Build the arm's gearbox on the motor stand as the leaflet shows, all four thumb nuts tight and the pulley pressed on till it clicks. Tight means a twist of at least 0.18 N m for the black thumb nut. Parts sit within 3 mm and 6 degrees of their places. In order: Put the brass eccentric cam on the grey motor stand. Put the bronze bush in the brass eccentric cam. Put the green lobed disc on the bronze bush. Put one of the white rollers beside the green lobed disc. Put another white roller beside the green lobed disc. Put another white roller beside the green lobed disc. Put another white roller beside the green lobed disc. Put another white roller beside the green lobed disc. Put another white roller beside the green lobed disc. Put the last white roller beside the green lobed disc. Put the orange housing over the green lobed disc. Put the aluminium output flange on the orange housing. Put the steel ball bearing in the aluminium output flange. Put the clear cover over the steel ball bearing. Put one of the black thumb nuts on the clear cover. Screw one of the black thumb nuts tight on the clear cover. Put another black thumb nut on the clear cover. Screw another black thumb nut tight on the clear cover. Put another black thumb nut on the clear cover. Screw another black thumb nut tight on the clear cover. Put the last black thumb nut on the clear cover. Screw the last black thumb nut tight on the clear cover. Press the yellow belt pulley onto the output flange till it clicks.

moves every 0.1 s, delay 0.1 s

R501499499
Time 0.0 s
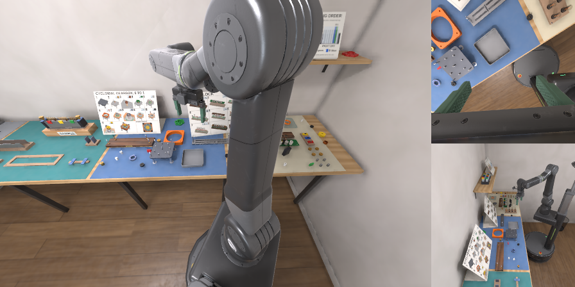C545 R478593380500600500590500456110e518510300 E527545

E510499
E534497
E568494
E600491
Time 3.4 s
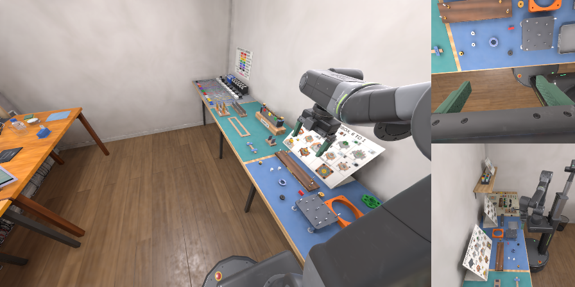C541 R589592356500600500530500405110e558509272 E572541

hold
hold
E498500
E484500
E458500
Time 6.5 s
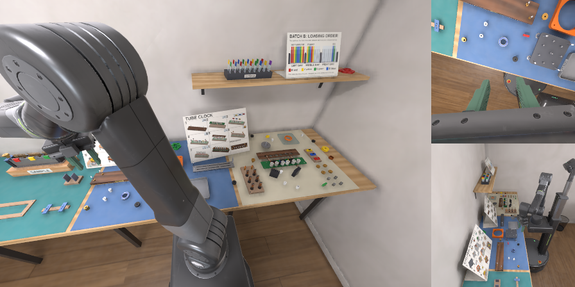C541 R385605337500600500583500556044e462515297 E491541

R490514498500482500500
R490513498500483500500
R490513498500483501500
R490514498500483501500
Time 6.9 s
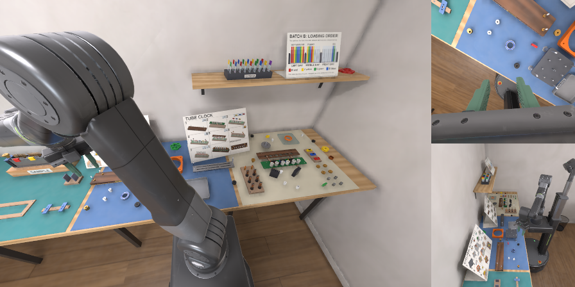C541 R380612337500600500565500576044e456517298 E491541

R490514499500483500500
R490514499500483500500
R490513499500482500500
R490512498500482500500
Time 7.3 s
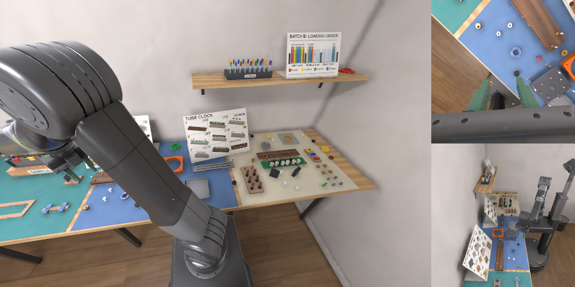C541 R375618336500600500543500590044e450519299 E491541

R490512498500483500500
R491513499500483501500
R491514499500483501500
R491514498500483500500
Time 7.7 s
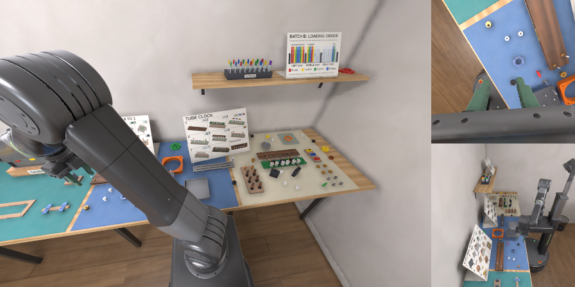C541 R371624335500600500517500599044e445522300 E491541

R490513498500483500500
R491513499500483500500
R491514499500483500500
R491514498500483501500
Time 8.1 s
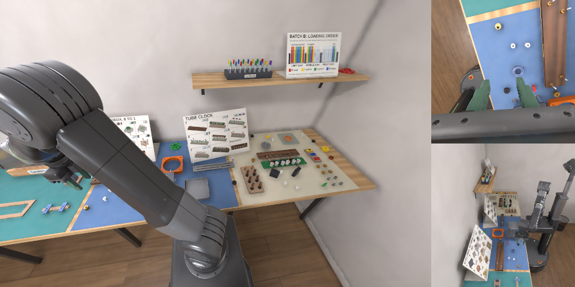C541 R367630335501600499494501600044e440524300 E491541

R490514498500482501500
R490513498500482500500
R490513499500483500500
R491513499500483500500
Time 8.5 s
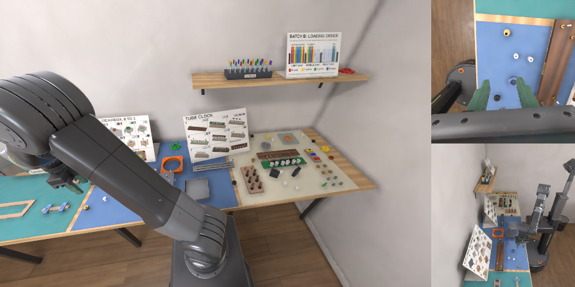C541 R361637334501600499464501593044e433529301 E491541

R491513499500483500500
R490514499500483501500
R490514499500483501500
R491513498500483500500
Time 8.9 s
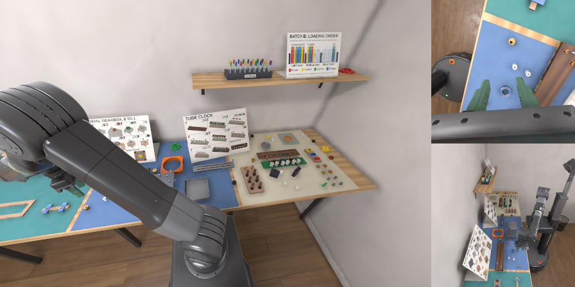C541 R357642334500600499444501583044e429532301 E491541

R490513498500483500500
R490514499500483500500
R489514499500483501500
R490514498500482501500
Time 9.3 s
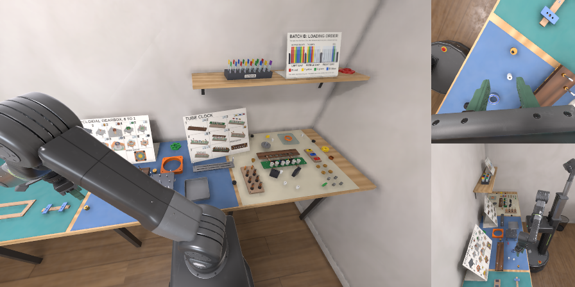C541 R352650333501600499422501563044e422538302 E491541

R490513498500482500500
R489513498500483500500
R490513498500483500500
R491512498500483501500
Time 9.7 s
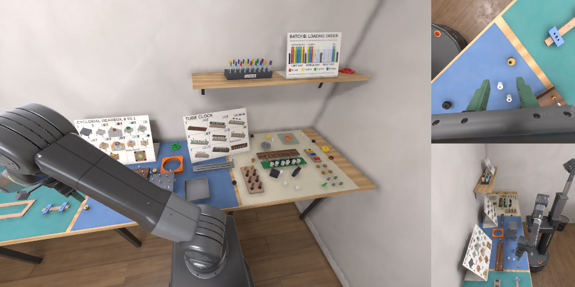C541 R347656332501600500408501539044e416543302 E491541

R492511499500485501500
R493509499500488500500
R495507499500491500500
R497504500500494500500
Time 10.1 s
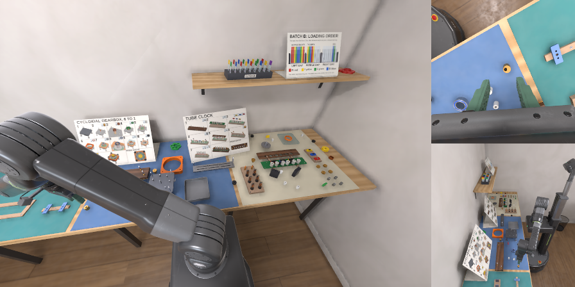C541 R343660332501600500402501521044e413547302 E491541

R499501500500497501500
hold
hold
hold
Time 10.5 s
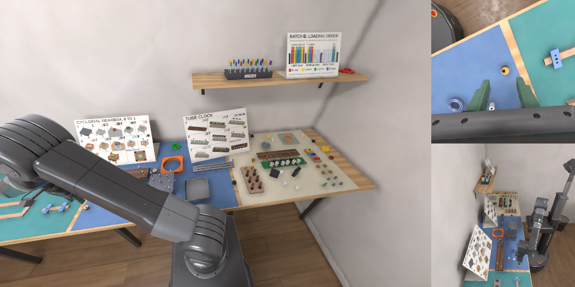C541 R343661332500600500402500518044e412548302 E491541

hold
hold
R502499500
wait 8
R501502500
R500505500
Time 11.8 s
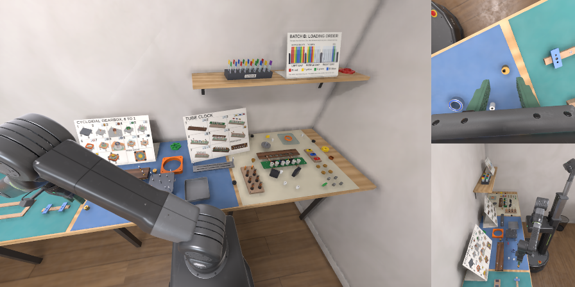C541 R343661332500600500402500518044e412548302 E491541

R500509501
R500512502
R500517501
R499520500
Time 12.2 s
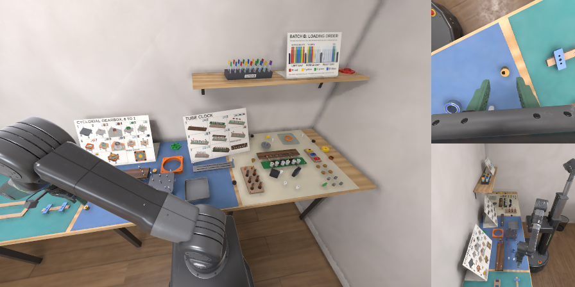C541 R342667332500600500402500518044e410551303 E491541

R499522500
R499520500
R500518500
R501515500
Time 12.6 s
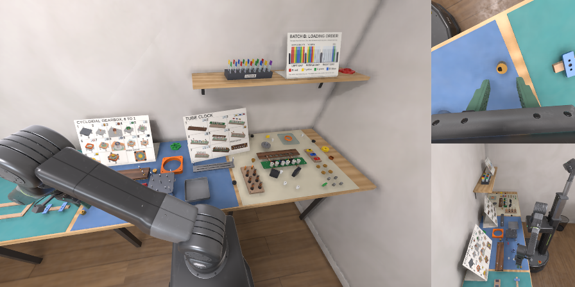C541 R342676332500600500402501518044e406556304 E491541

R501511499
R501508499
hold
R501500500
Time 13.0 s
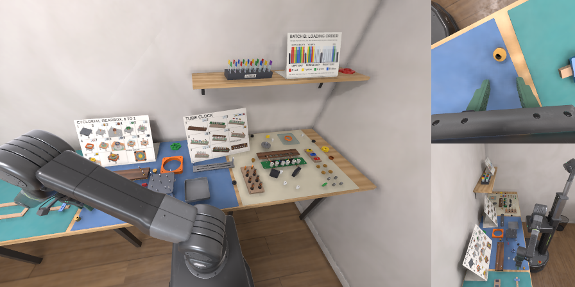C541 R342680332500600500402500518044e404558304 E491541

hold
hold
R501498498501498500500
R500495497501495500500
R500492495500492500500
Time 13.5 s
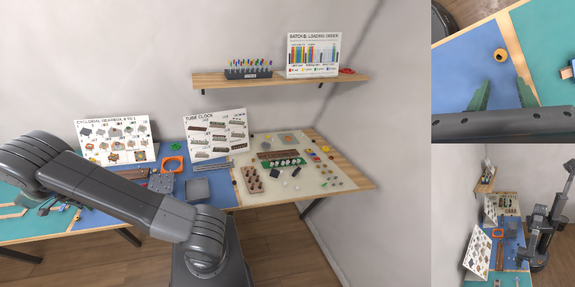C541 R342679331500600500401500515044e405558303 E491541

R500489493500490500500
R500489491500488500500
R500491490500485500500
R499494490500484500500
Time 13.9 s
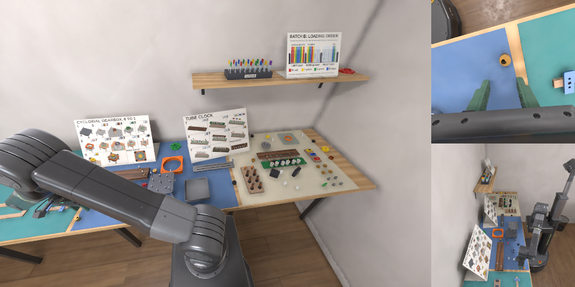C541 R341675328500600500400500496044e406555301 E491541

R499496491500484500500
R499498491500484500500
R500498491500484500500
R500499492500485500500
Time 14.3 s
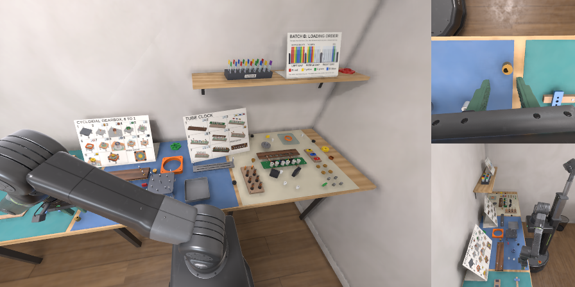C541 R341674324501600501404501472044e406555299 E491541

R500499492500485500500
R499501491500484500500
R499503492500485500500
R500509494500489500500
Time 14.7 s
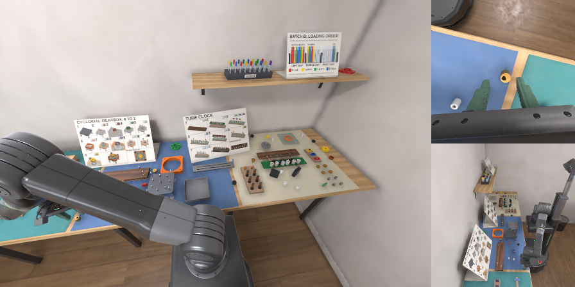C541 R340675321500600501412501452044e406555297 E491541

R500512496500493500500
R501512498
R501509500
hold
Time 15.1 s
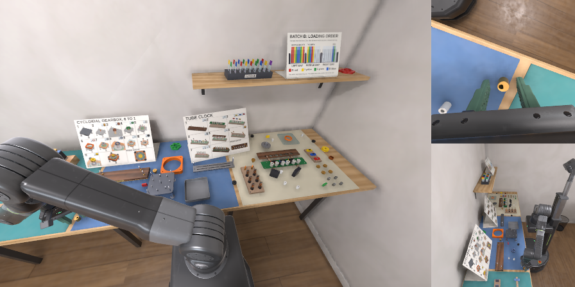C541 R340680319501600501417501445044e404558296 E491541

hold
R501499500
hold
R501500500500500500460
R501499500500500500460
R501499500500500501460
hold
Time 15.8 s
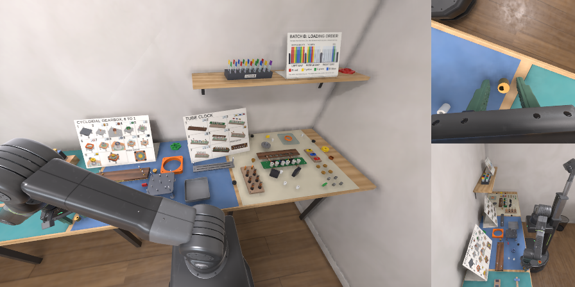C541 R340680320500600501417501445036e404558296 E491541

R501499500500500500464
hold
hold
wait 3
R501493500500502500500
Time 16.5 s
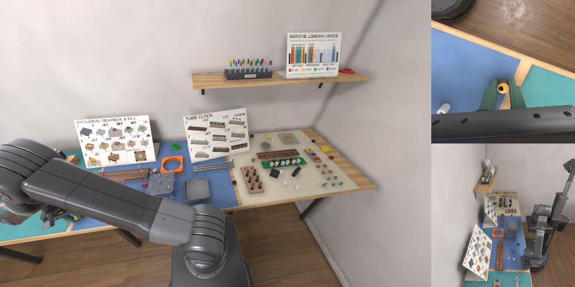C541 R340680320500600501417501445018e404558296 E491541

R501485500500504500500
R501476500500507500500
R501471500499509500500
R504470501499512500500
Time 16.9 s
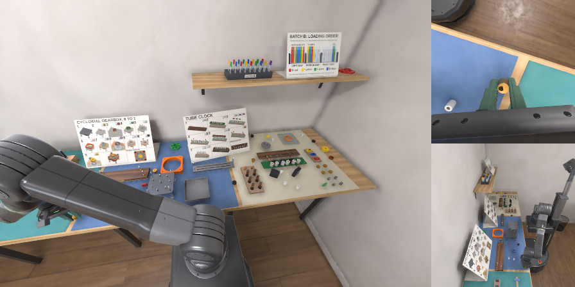C541 R340673320500600501412501452018e408553296 E491541

R508474502500516500500
R510480503500517500500
R512486505500517500500
R513490506500518500500
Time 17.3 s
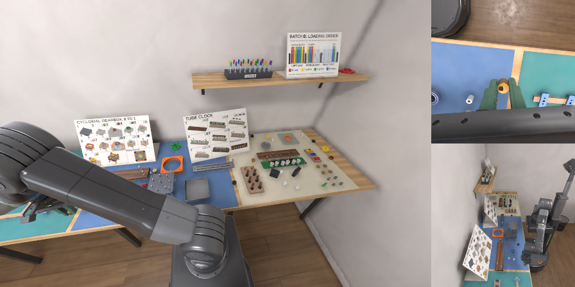C541 R343663321500600500404500474018e413546297 E491541

R513491506500518500500
R513493506500517500500
R512494506500517500500
R513495506500517499500
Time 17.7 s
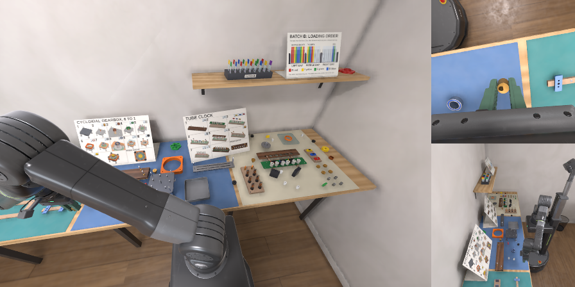C541 R348660323500600500400500500018e417542298 E491541

R513495506500517500500
R514496506500517500500
R514496506500517500500
R514495506500518500500
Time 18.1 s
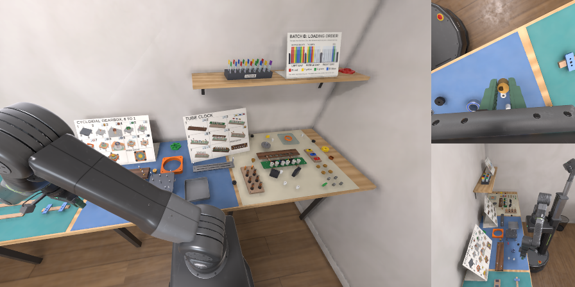C541 R354658326500600500404500527018e420539299 E491541

R514495506500518500500
R513496506500517500500
R513496506500517500500
R514496506500517499500
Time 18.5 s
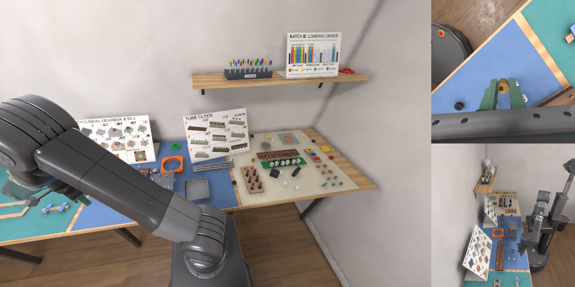C541 R359656329500600500414500552018e424536300 E491541

R515496506500517500500
R515497506500517500500
R514497506500517500500
R514496506500517500500
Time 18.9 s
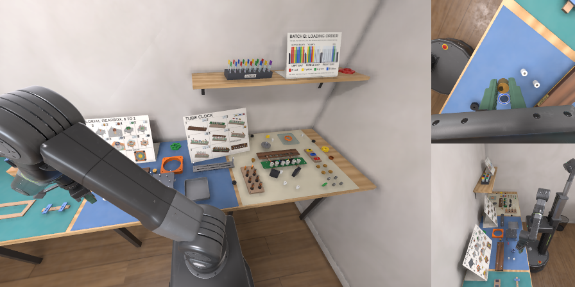C541 R365655331500600500431501572018e427533302 E491541

R514495506500518500500
R514495505500518500500
R513496505500517500500
R514496506500517500500
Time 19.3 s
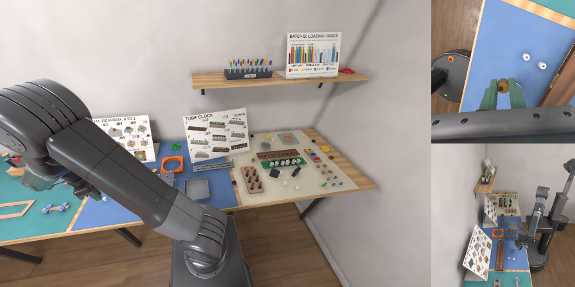C541 R371653334500600500453500588018e431530303 E491541

R514496506500517500500
R514496506500517500500
R514496505500517499500
R513496506500517500500
